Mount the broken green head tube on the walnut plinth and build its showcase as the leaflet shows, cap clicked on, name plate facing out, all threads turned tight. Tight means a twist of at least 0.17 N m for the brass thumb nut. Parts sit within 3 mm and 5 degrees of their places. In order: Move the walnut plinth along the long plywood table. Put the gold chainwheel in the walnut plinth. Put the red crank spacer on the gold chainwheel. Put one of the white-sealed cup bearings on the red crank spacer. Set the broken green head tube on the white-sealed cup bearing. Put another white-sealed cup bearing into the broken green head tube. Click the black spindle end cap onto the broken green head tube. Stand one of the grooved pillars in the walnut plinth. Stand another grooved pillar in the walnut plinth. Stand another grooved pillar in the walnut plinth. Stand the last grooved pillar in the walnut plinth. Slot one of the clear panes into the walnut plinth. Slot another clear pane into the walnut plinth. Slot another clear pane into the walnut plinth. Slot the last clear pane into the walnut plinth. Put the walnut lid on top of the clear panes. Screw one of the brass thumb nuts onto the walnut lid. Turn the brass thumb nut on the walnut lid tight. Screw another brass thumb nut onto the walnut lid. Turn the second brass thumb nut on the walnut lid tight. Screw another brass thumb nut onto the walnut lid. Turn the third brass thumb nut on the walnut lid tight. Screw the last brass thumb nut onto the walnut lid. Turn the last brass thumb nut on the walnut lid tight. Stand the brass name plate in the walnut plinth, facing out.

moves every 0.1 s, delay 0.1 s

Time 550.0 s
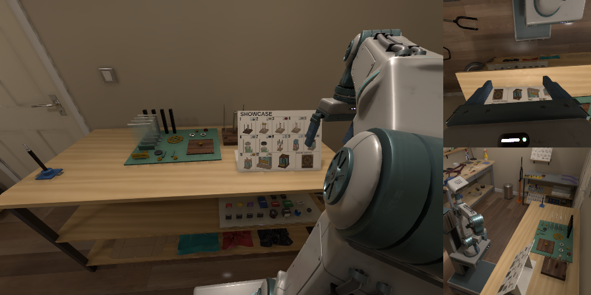C534 R578559344500600499400500492110e536525271

hold
R500499500
R500496500e500496500
R500491500e500491500
R500487500e500486500
R500483500e500482500
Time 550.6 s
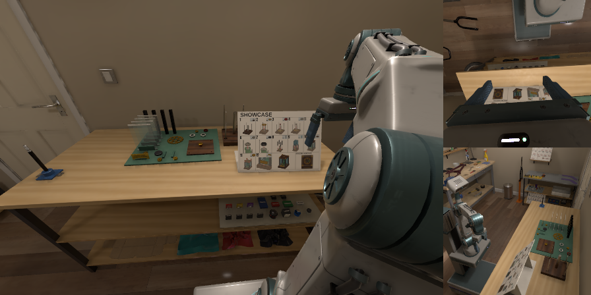C534 R578559344500600500400500492110e536524271

R500480500e500479500
R500476500e500478501
R500472500e501478502
R500473500e501478501
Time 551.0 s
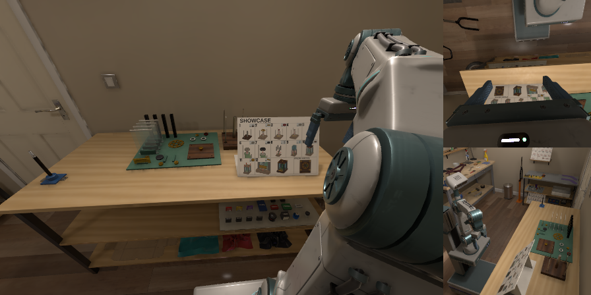C534 R578558344501600500400500492110e536524271

R500477500e500478500
R500480500e500478500
R500479500e500478500
R500478500e500478500
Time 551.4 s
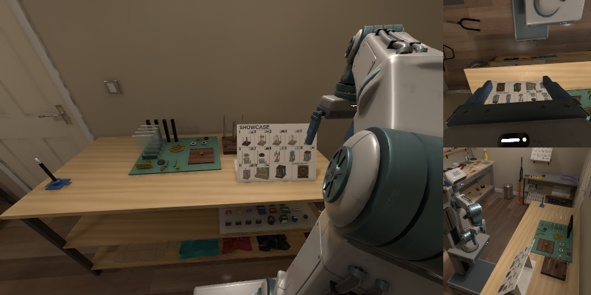C534 R578558344500600499400500492110e536524272

R500477500e500478500
R500479500e500478500
R500478500e500478500
R500479500e500478500
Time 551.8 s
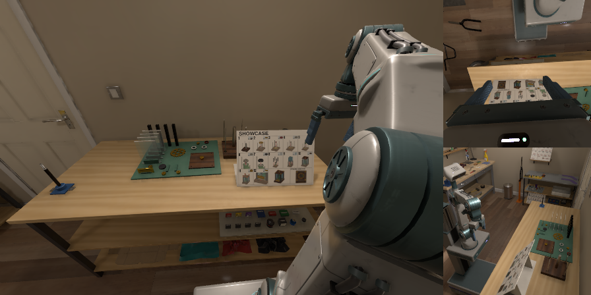C534 R578558344500600499400500492110e536524272

R500478500e500478500
R500479500e500478500
R500477500e500478500
R500478500e500478500
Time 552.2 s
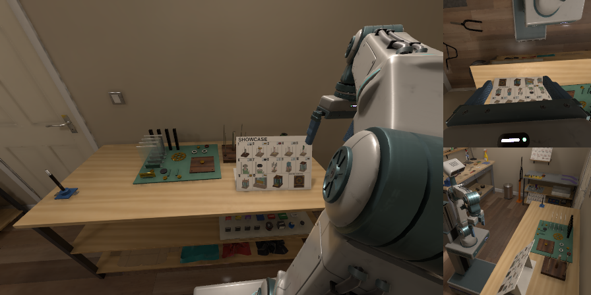C534 R578558344500600499400500492110e536524272

R500478500e500478500
R501478500e500478500
R501477500e500478500
R500478500e500478500
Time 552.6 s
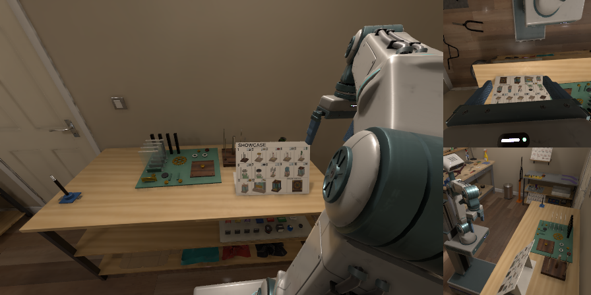C534 R578558344501600500400500492110e536524272

R500479500e500478500
R500479500e500478499
R500479500e500478499
R499477500e500478500
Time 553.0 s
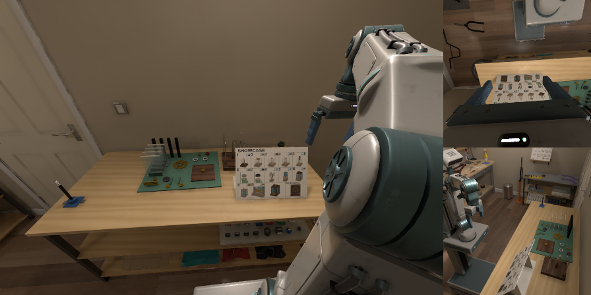C534 R578558344500600500400500492110e536524272

R500478500e500478500
R500479500e500478500
R500479500e500478500
R500480500e499478499
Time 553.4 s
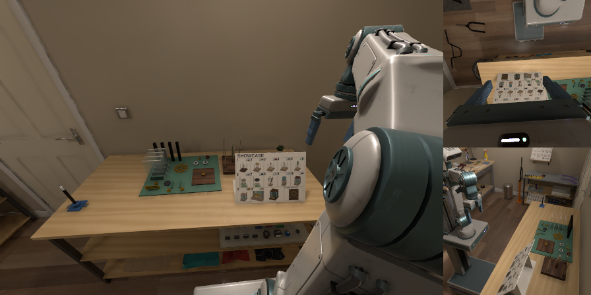C534 R578558344500600499400500492110e536524271

R500484500e499478498
R500489500e499484498
R500493500e500491499
hold
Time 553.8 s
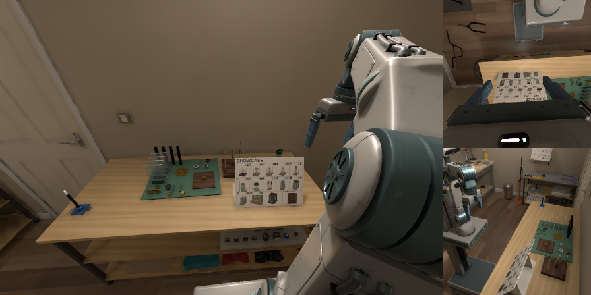C534 R578560344500600499400500492110e536525271

R500498500
hold
hold
hold
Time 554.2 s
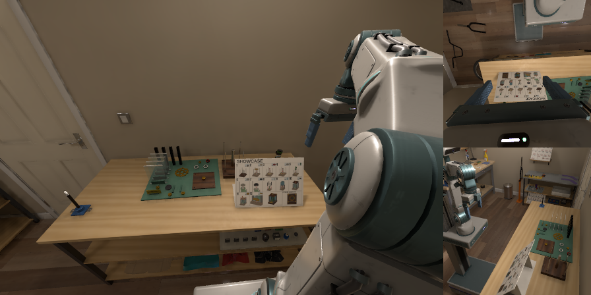C534 R578559344500600500400500492110e536525271

B504500500
B516500499
B531500497
B546500496
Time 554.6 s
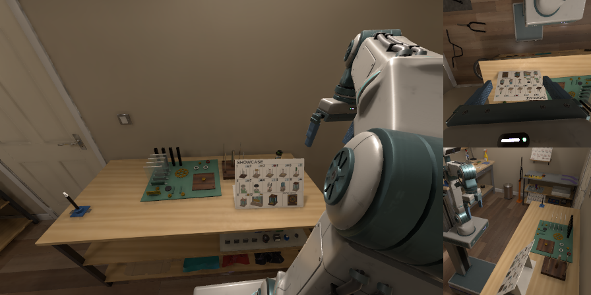C533 R578559344500600500400500492110e536525272

B555500495
B560500495
B560500494
B555500495
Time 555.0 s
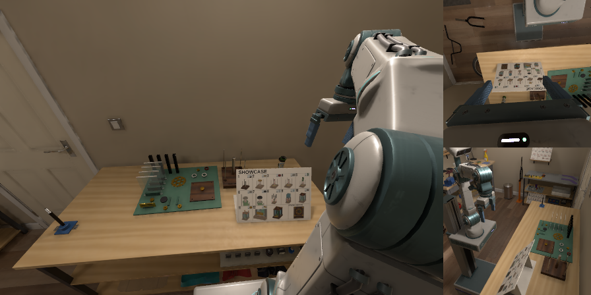C534 R578559344500600500400500492110e536525271

B546500495
B532500497
B517500498
hold
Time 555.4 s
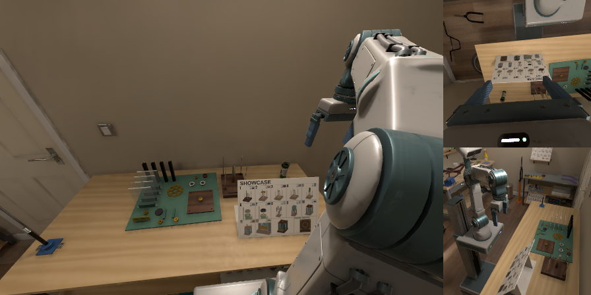C534 R578560344501600499400500492110e536525270

hold
hold
hold
hold
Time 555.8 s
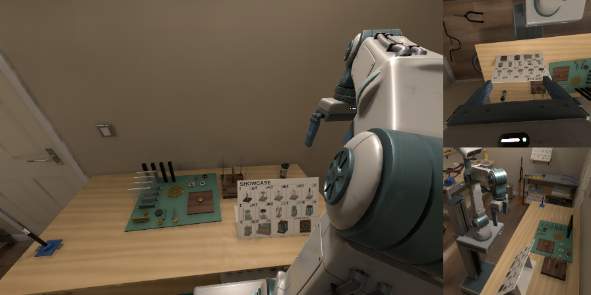C534 R578559344500600499400500492110e536525271

hold
R494510509500496500496
R487521520500492500487
R480531531500488500500
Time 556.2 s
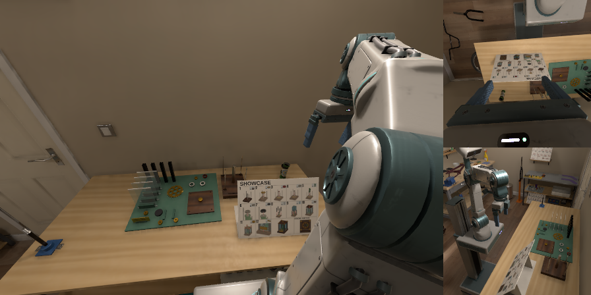C534 R575564348500600499401500487097e536525273

R477536536500486500491
R475540538500483500500
R475541539500481500490
R474540539501480500500
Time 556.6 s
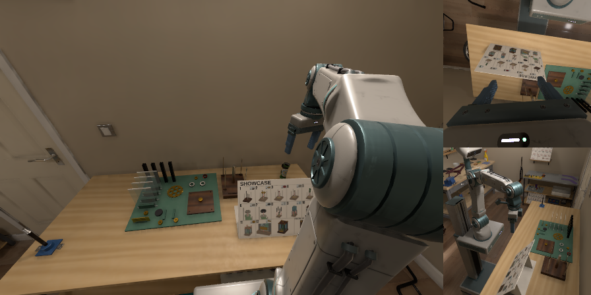C534 R566579364501600499407500464078e536526281

R475540539501480500489
R475540539500479500500
R476540539500478500489
R475540539501478501500
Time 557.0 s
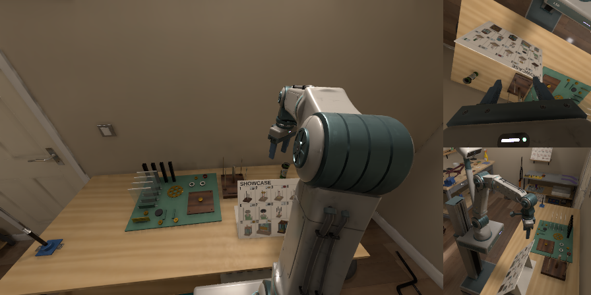C534 R555596380501600499422500437056e537529295

R475540539501478501489
R475540539501478500500
R475540540501478500500
R475540539501478500500
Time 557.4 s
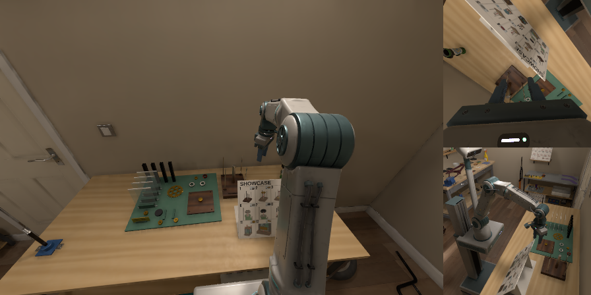C534 R545613397500600499446500416045e537536311

R475540539500478500500
R475540539500479500500
R475540539501479500500
R475540539501480500500
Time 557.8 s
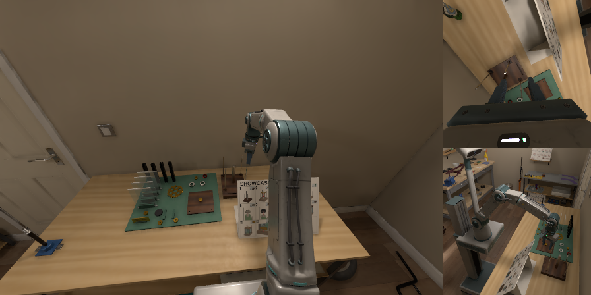C534 R534630413500600499474499403045e535548328

R475539539501481500500
R475540540501482501500
R477539539501484501500
R481531531501488500500
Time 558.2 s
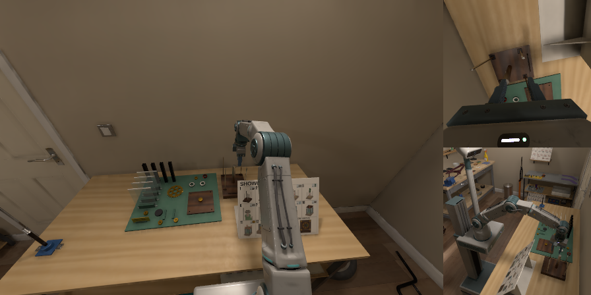C534 R524647429500600499500499400045e532566345

R487522521501492500500
R493511511501496500500
R499505504
hold
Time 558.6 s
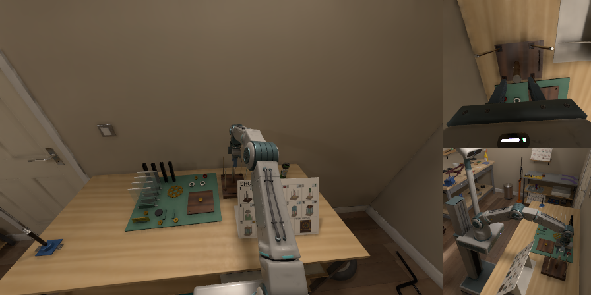C534 R521653435500600500508500400045e530574350

hold
hold
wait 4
R501499500
hold
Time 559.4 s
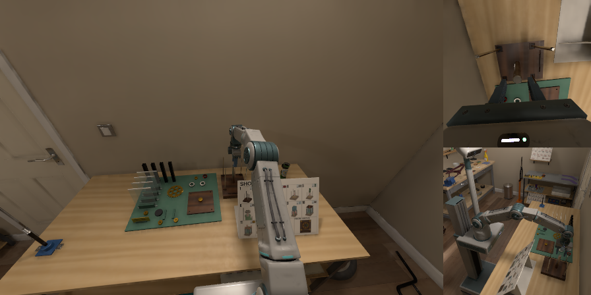C534 R521653435500600500508500400045e530574350

hold
hold
R500513500
R499526499
R499534499
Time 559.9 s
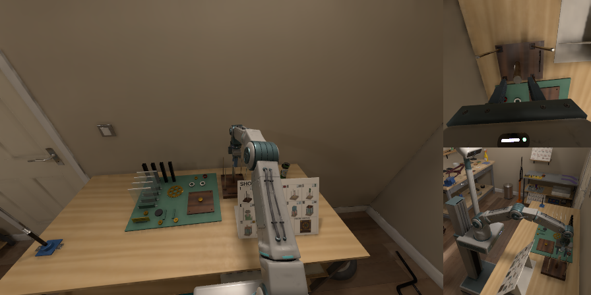C534 R521657435500600500508500400045e530576351

R499530500
R500521499
R500511500
hold
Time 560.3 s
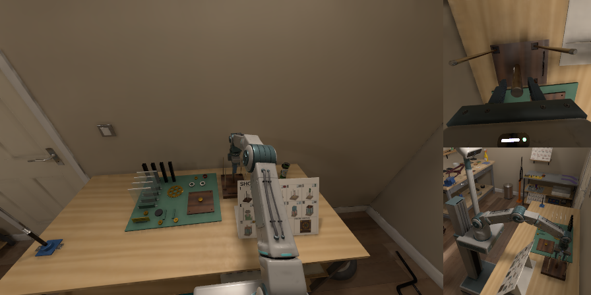C534 R521667435500600500508500400045e530579352

hold
R500500500500500500460
R500500500500500500460
R500500500500500500460
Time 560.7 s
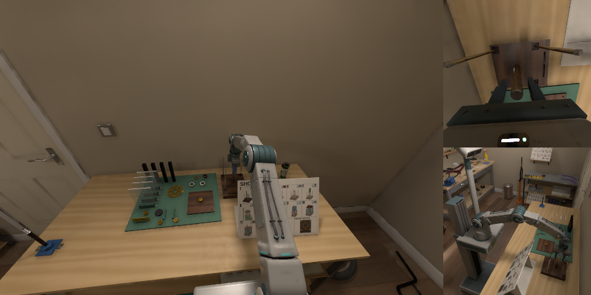C534 R521668435500600500508500400025e530579353

hold
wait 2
R500488499
R498477499
R485470495
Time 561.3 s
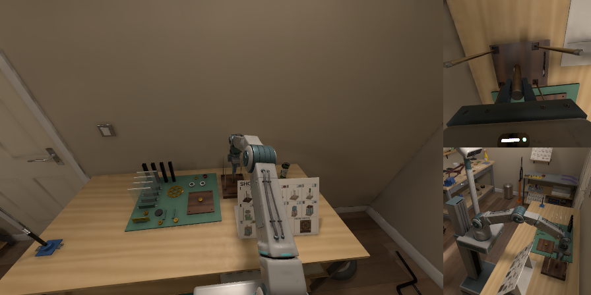C534 R521667434500600500508500400022e530578351

R470469489
R458476485
R456481484
R457485481
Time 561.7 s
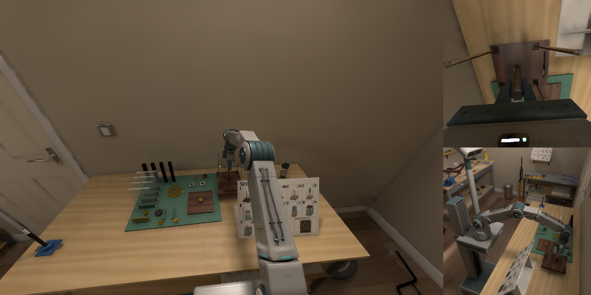C534 R508657431500600500508500400022e524571347

R459484479
R461485474499499500500
R466486469
R471486464
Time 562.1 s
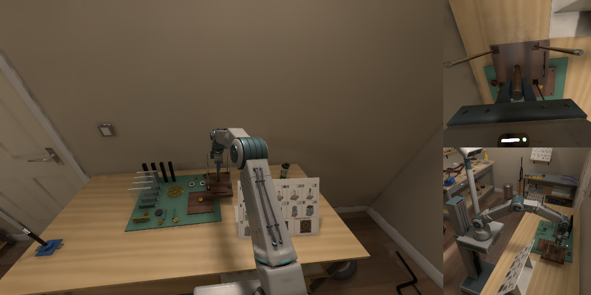C534 R491653421500600500508500400022e517564341

R475487461
R480488457
R485490454
R492491452
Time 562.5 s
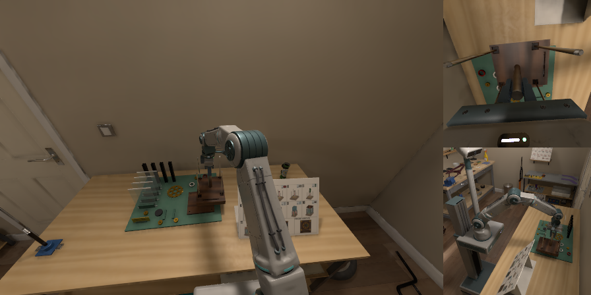C534 R481650405500600501508501400022e514552331

R496493451
R501494452
R504495452498499500500
R507495452
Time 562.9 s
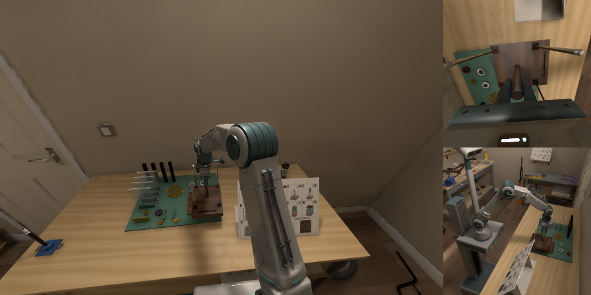C534 R479649386500600501508501400022e516542318

R508496451
R508497452
R507499452
R508501453
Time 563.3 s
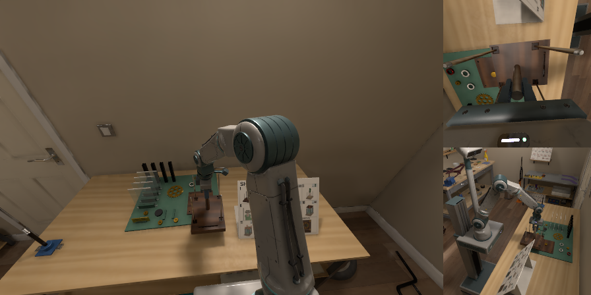C534 R482649366499600500509500400022e519534306

R509504453
R508509455
R507514459
R505517472
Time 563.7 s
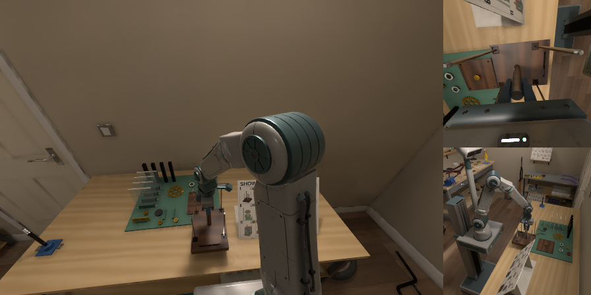C534 R485654347499600500509500400022e520531297

R503515485
R501509495
R500502499
hold
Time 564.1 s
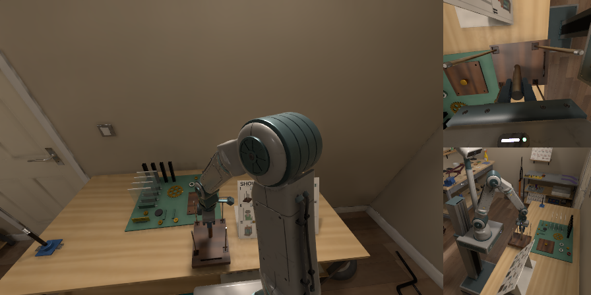C534 R486660341499600499509500400022e519532299

R501496499
hold
hold
R500505500
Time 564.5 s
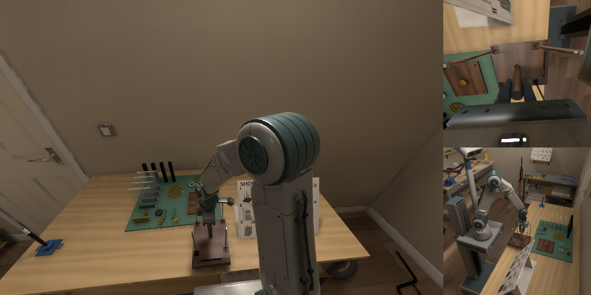C534 R486661341499600499509499400022e519532299

R500513500
R500514500
R501508499
R501504499
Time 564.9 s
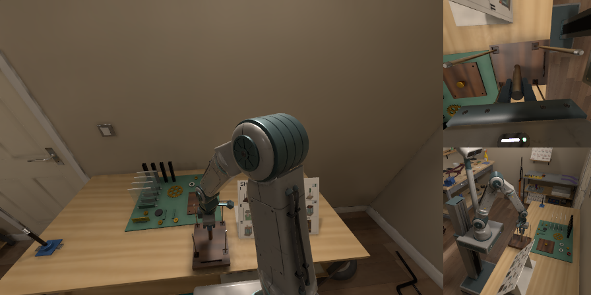C534 R485666341499600500509500400022e516534304

R501502499
R500500500
R500500500
hold
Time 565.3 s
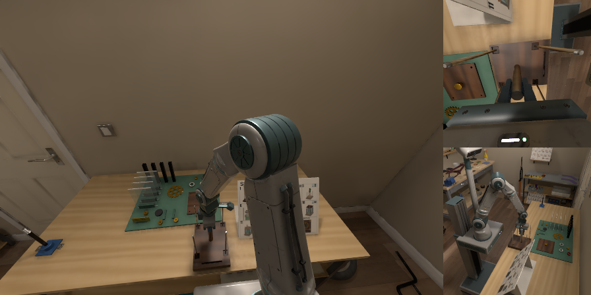C534 R485668342499600500509500400022e515535305

hold
R500504500499500500516
hold
hold
hold
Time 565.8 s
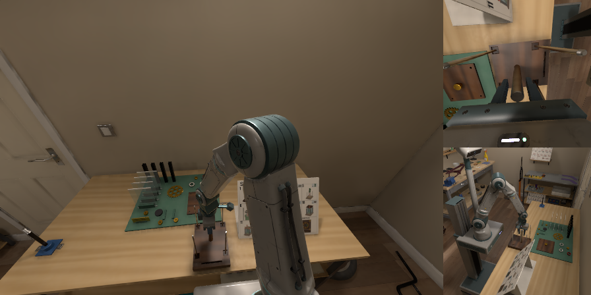C534 R485669341499600499509499400038e515535306

R500493499
R500481500
R499465502500497499507
R499448504501493498500
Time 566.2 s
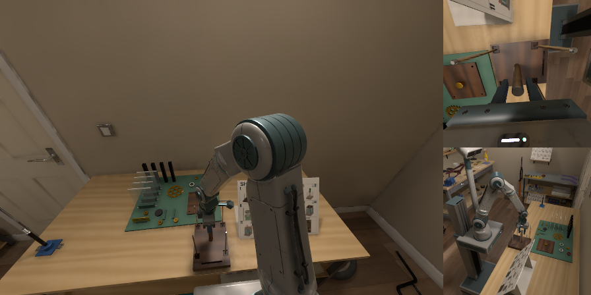C534 R485661342500600499511499401045e518532300

R492443514501488496511
R483450530501484494500
R474465545501481493513
R470481555502479492500e479515532
